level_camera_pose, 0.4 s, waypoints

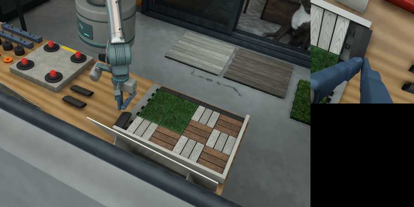R -65 854 878, 4 100 -2, -93 4 37, 2. Base. Camera 919, 6 68 73, 100 -8 0
R484713470504600498407504537002 B500500500

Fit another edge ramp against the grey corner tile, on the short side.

R482712467508600498408508538052
